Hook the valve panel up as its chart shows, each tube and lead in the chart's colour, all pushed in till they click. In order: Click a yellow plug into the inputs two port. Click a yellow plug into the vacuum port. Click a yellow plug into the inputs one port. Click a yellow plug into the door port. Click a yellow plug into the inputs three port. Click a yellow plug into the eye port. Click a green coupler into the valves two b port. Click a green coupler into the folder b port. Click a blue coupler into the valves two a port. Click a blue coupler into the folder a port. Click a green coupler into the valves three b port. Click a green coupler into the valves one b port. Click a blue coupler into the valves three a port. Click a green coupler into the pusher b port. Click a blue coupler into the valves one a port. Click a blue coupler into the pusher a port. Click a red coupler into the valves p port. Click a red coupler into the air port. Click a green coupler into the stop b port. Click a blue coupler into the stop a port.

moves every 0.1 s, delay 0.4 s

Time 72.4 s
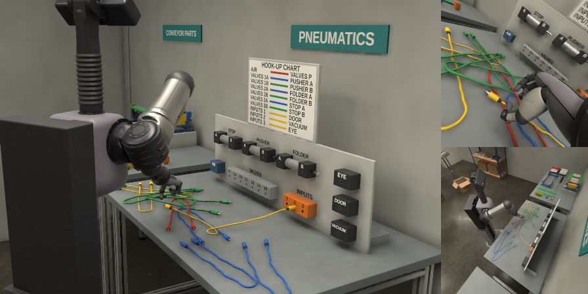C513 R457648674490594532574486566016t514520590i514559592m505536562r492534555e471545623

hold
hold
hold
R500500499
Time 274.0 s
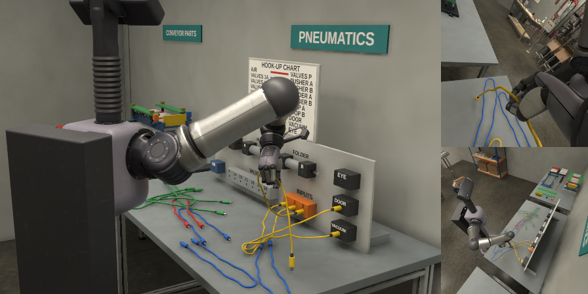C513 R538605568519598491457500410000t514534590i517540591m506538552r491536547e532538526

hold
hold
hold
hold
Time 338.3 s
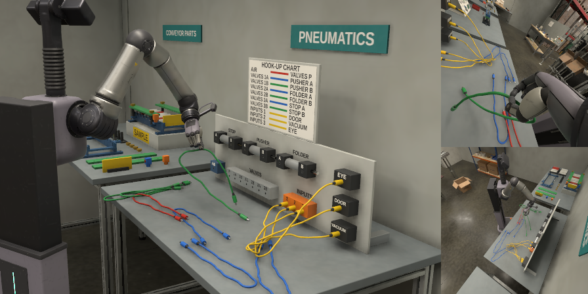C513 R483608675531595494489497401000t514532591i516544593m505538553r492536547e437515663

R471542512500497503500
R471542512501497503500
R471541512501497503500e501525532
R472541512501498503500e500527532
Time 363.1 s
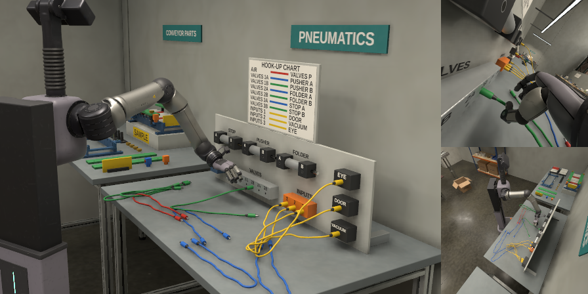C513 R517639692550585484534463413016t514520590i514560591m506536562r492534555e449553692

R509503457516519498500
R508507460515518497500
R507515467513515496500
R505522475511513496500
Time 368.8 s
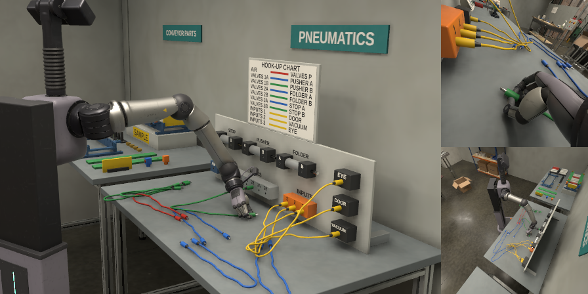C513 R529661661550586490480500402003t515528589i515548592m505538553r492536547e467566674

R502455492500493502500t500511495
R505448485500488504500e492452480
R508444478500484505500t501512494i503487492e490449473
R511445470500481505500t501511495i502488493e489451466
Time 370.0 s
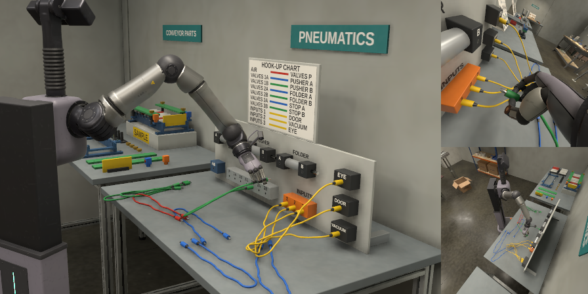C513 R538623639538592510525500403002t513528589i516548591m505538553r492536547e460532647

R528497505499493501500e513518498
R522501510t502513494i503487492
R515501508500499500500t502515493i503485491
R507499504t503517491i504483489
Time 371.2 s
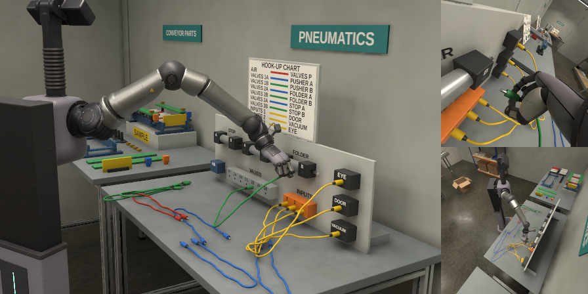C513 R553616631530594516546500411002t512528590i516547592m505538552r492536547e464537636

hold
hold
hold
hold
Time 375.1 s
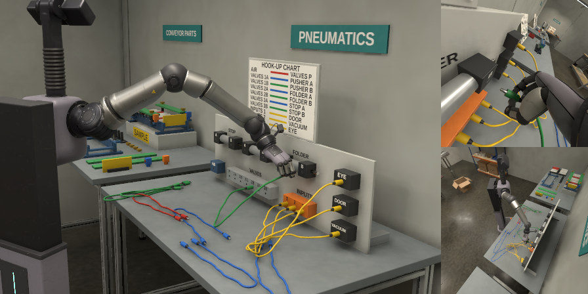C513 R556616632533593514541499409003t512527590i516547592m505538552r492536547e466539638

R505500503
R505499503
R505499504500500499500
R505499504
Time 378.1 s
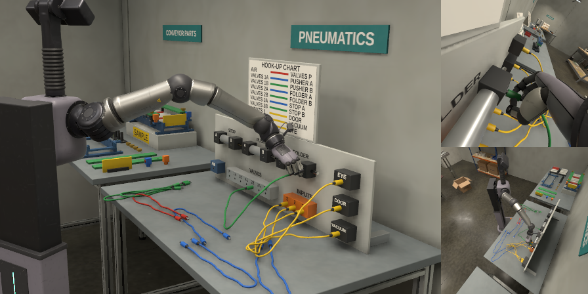C513 R563616637538592513534500406000t511530588i515548592m505538553r492536547e470548642

R505496512t507520489i507475478
hold
hold
R505497511t506517491i506477481
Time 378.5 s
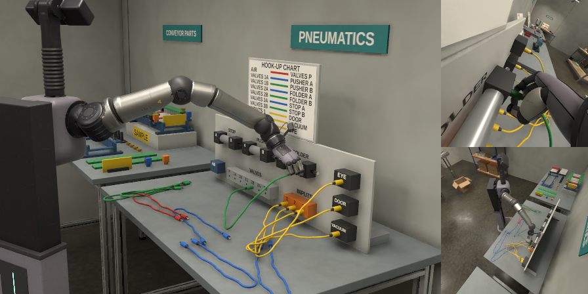C513 R564616638538591513534499406000t511533587i515549594m505538553r492536547e470549643

R504497510t504506498i503488490m500500502r500498503
R503497508t503492503i500504497m500499505r500498506
R501498506t502487504i499510497m500499506r500499506
R500499504t502486504i499509497m500499506r500499506
R497502500t501492501i500506497m500499505r500499505
R493500496m500500505r500500502
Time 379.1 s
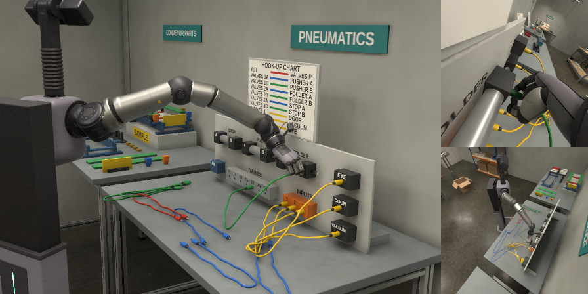C513 R564616639539591513534500406001t512532588i515552594m505538554r492535550e470549643

R489498493i500499500m500500505
R485494491i500498501m500500506
R483488490500501500500t499500500m500499503
R478482489m500499499e486473496
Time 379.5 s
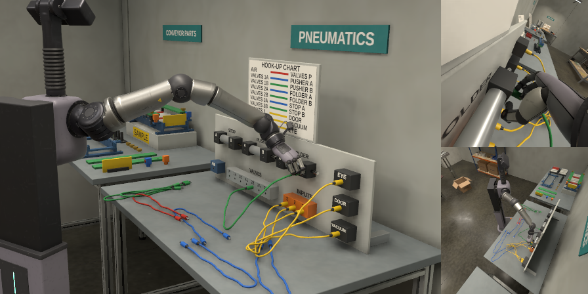C513 R564616640539591514535499406018t514519591i514562590m505537560r492534556e469547642

R474477487500503500500
R470477485500506500500m500500498
R467480485500510499500
R465488486500515499500
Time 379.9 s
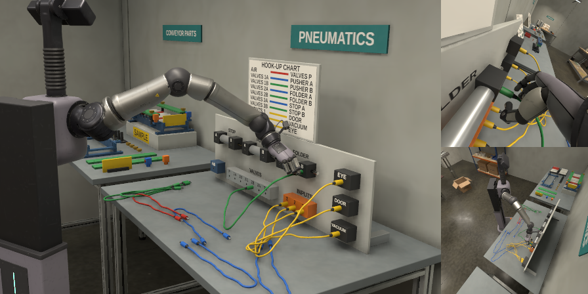C513 R558612635539591514534499406017t514519591i514560591m505536564r492534556e466540640

R464495488500519499500
R464500489500522499500
R464502490500523499500
R464504490500524499500
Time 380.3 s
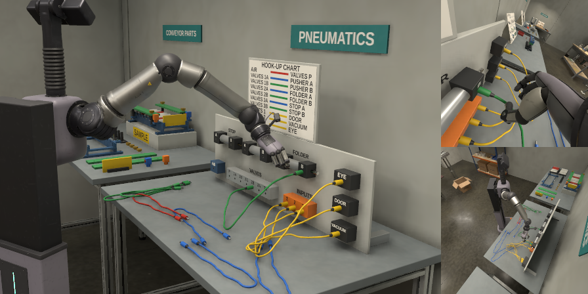C513 R548606631541591510525499403016t514519591i514560591m505536563r492534556e459529640

R464506490500524499500e494496515
R463512491500524499500
R462518493499524499500
R462526495499523499500
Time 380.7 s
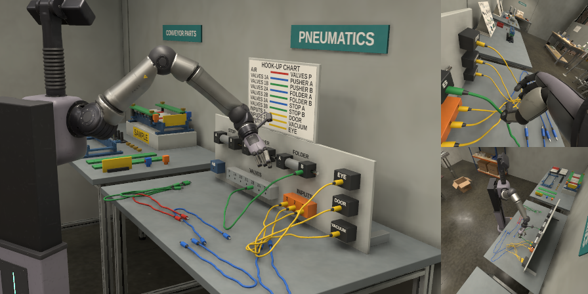C513 R536607627544590499499500400016t514519591i514560591m505536563r492534556e455525645

R463532496499523499500
R467534498500523499500
R472533500500524499500
R478531502499524499500
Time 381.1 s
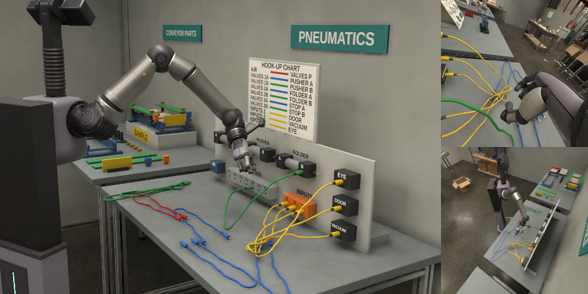C513 R524612623543589486471500404016t514519591i514560591m505536563r492534556e454525650

R482530503499524499500
R485530503499523499500
R486530503499523498500
R487530503499523499500
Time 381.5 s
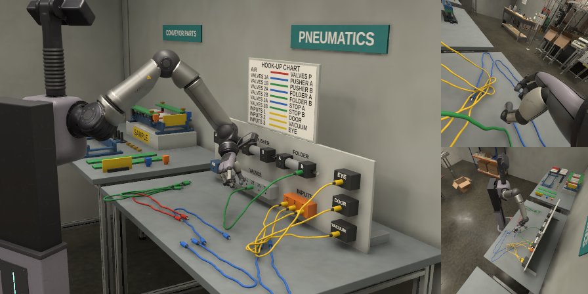C513 R514624623539588474446500416016t514519591i514560591m505536563r492534556e459531654

R487531503499522499500
R490533503499519499500e517532491
R493534502499515499500
R496529501500511499500
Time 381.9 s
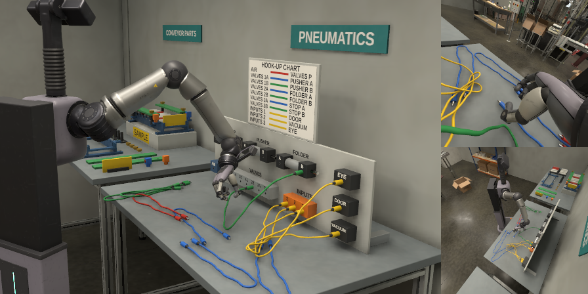C513 R508636623531587462422499437016t514519591i514560591m505536563r492534556e465540654

R497522500500507500500
R498512500
hold
R499501500
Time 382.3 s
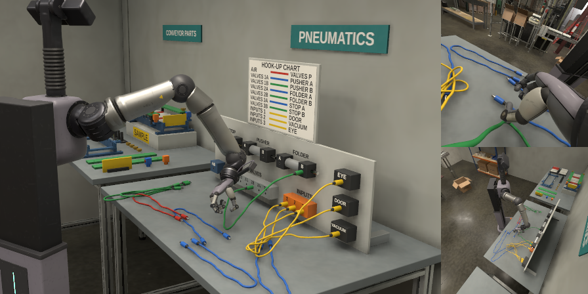C513 R506646624525586456413500451016t514519591i514560591m505536563r492534556e470551652

hold
hold
hold
hold
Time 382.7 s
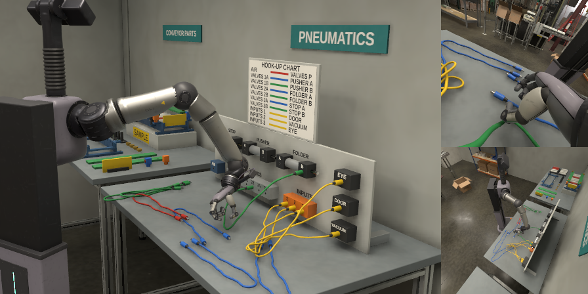C513 R506649624523587456412499453016t514519591i514560591m505536563r492534556e471554652

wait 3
R499502496
R499505492500500499500
R499510486
R500514482500499499500
R500517483
R499518486
R499517493
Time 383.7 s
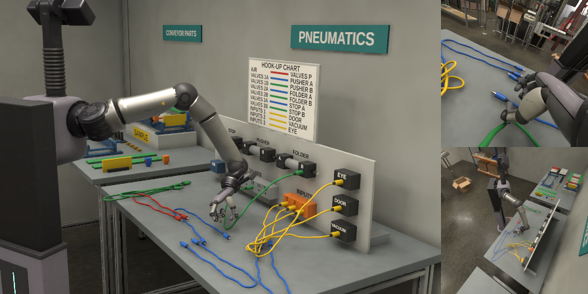C513 R506651622523586456412500453016t514519591i514560591m505536563r492534556e472555651

R499515497
R499511499
R499508500
hold
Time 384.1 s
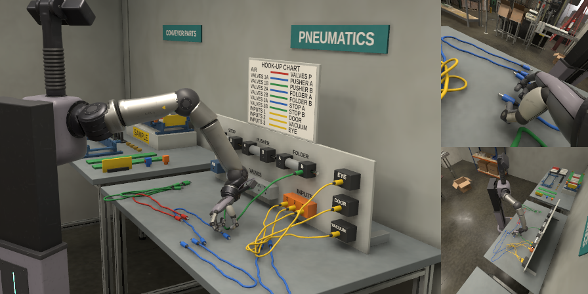C513 R506657616524586456412500452016t514519591i514560591m505536563r492534556e473560649

hold
R499500501
Rt501505500i501495501
hold
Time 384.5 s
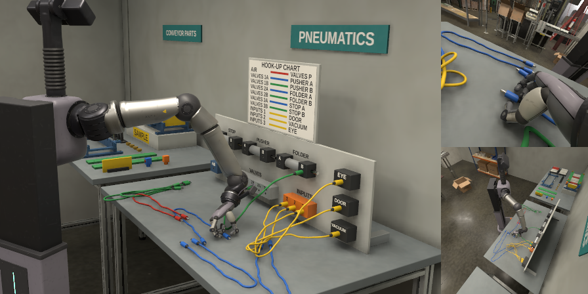C513 R506661616524586456412500452016t514519591i514560591m505536562r492534556e474563649

Ri501495500
Ri500494500
Rt500501500i500495500
Rt500502500i500495500
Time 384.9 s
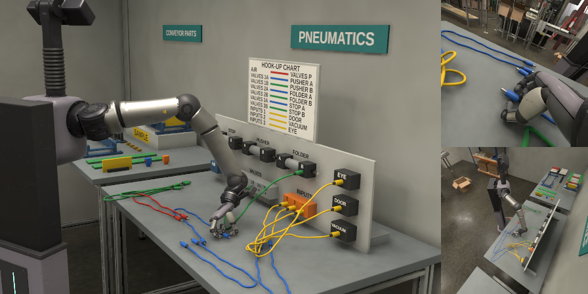C513 R506661616524586456412500452012t514522591i515556592m505536562r492534556e474563649

Rt500503500i501494500
Rt500503500i500498500
Rt500503498i501495497
Rt502514493i503486491m500500498r500500498
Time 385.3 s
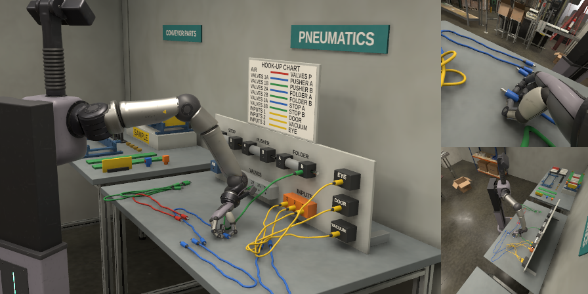C513 R506661616524586456412500452006t515525591i515551592m505536562r492534556e474563649

Rt503522486i505479484m500500497
Rt503524484i505478482r500500497
R499499500i505479483m500500497
Rt503522487i505480485r500500498
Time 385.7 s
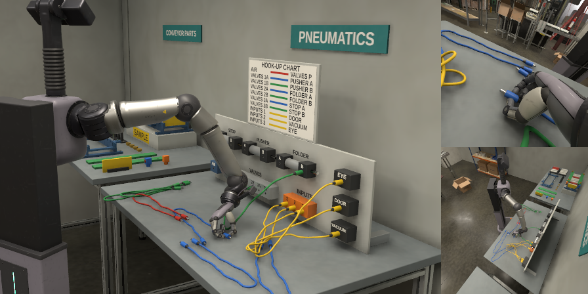C513 R506661616524586456412500452003t515527590i515547591m505536561r492534555e474564649

Rt503518490i504482489m500500497r500500498
Rt502514493i503486492r500500498
Rt501511494i502488493m500500497r500500498
Rr500500498
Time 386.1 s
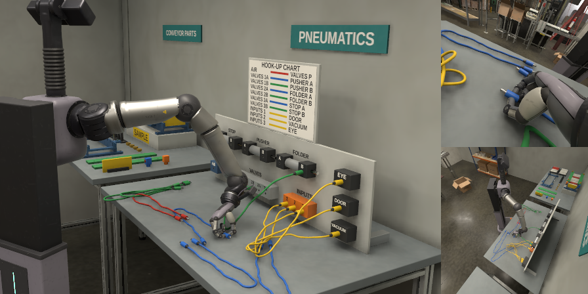C513 R506661616524586456412500452002t515528590i516547591m505536558r492534552e474564649

Rt501512494m500500498r500500498
hold
hold
Ri500487492m500501499r500501499
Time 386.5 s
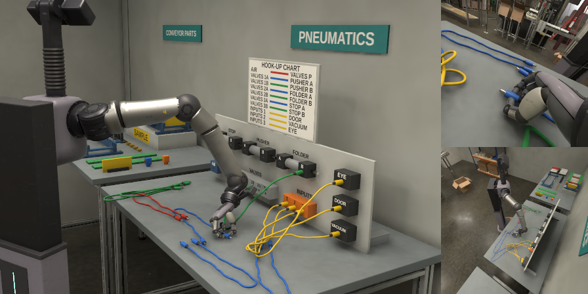C513 R506661616524586456412500452002t514527590i517547592m505537555r492534550e474564649

hold
hold
hold
Rr500501499
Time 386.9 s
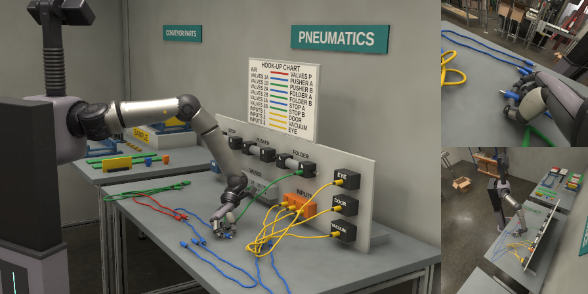C513 R506661616524586456412500452003t514527590i517547592m505537553r492535548e474564649

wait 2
R499496501
R499491501
R498483503500498500500
R497476506500496501500
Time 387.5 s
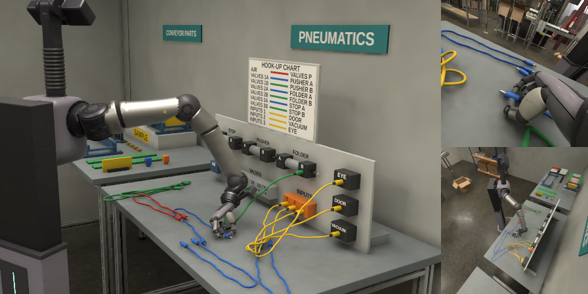C513 R506661616524586456412500452003t514527590i517547592m505537553r492536547e474564649

R497469511500493502500e492471509
R497464515499490503500
R498462520498487503500
R499461524498484504500
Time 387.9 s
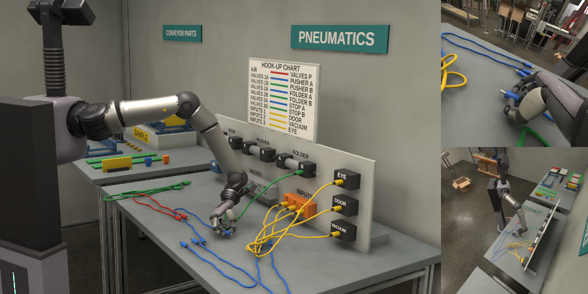C513 R506657617525587457413500451003t514527590i517547592m505537553r492536547e473559649

R502461530497481505500
R504461534497479506500
R505461537496477506500
R505462538496477505500
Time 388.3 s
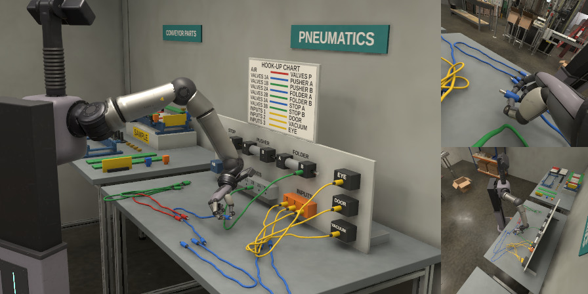C513 R506645623528587459421497439003t514527590i517547592m505537553r492536547e469548654

R505465539495477505500e479479522
R503471540495477505500
R501481542495477505500
R499491544495476504500
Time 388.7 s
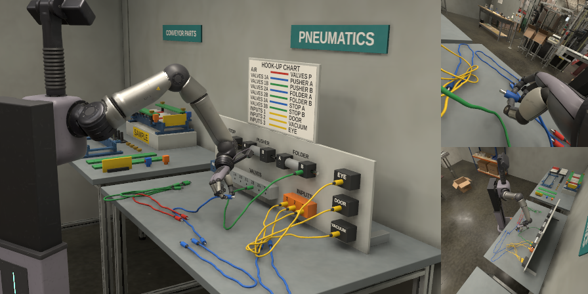C513 R508631636532588464440489421003t514527590i517547592m505537553r492536547e463538660

R498499545494476503500
R497503546494476503500
R496505546494477503500
R495506546494477503500
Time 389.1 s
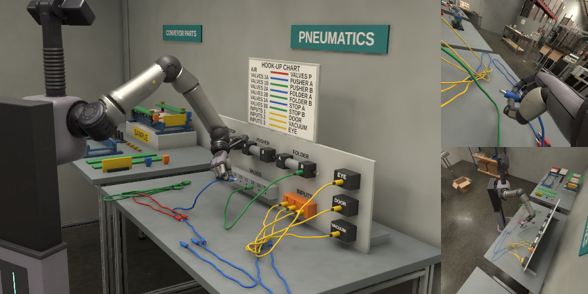C513 R509624650536588468465481408003t514527590i517547592m505537553r492536547e456534668

R495506546494477502500
R495507546494476501500e483510529
R495512546494477501500
R494518544494478501500
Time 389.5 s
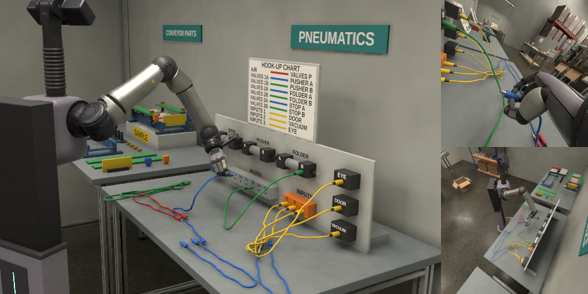C513 R508625666541587473492473404003t513527590i517547592m505537553r492536547e452536677

R493529541494481500500
R494538538495482500500
R499541535496484499500
R505538532497486499500t504514494i502486492
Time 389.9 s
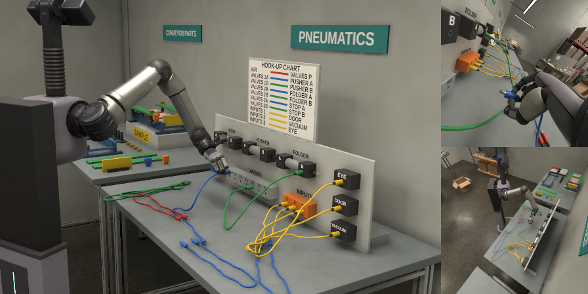C513 R507629681547586478519466408003t513527590i517547592m505537553r492536547e447540686

R514528527498490499500t504516492i502484490
R520518521498493500500t504519490i503482488
R520509514499496500500t504521487i504481485
R515503509t505523485i505479483
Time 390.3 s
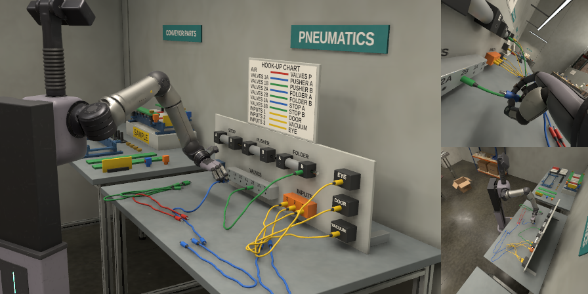C513 R507642694551584483536461415003t513527590i516547592m505537553r492536547e445553695

R508500505t505525483i505478481
Rt505521487i504481485
Rt504517491i503484490m500501498r499501499
Rt504512494i502488493
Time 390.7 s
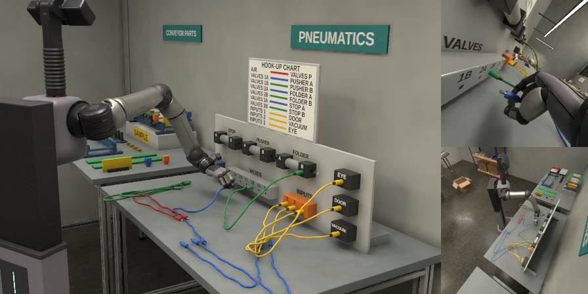C513 R514648701552584484541459419002t513527590i516547592m505537553r492536547e447561696

Rm500500499
Rm500500501
hold
hold
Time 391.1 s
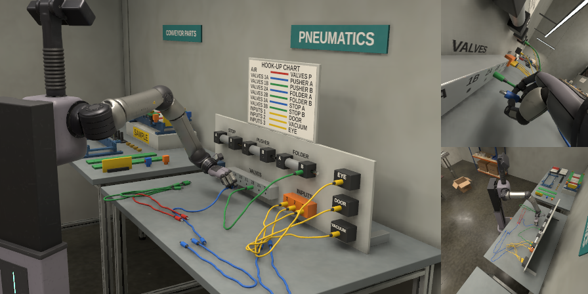C513 R515648701552584484541459419003t513527590i516547592m505538551r491537546e448562696

Rr500499501
hold
hold
hold
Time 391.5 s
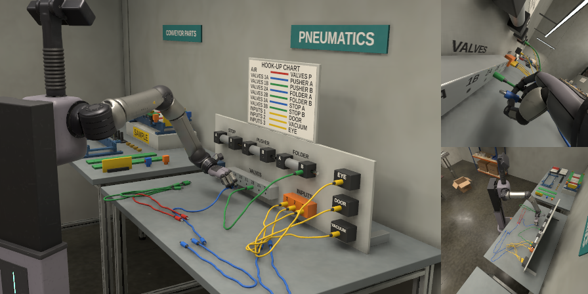C513 R515648701552584485541459419003t513527590i516547592m505538552r491537546e448562696

hold
hold
hold
hold
hold
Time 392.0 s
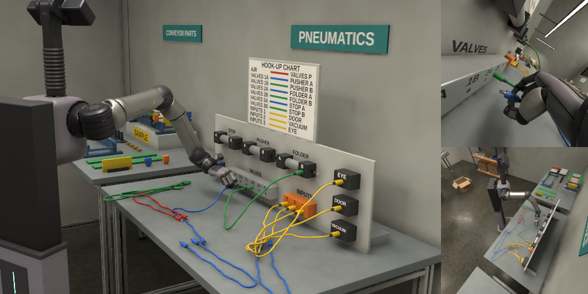C513 R515648701552584485541459419003t513527590i516547592m505538552r491536547e448562696

hold
hold
hold
hold
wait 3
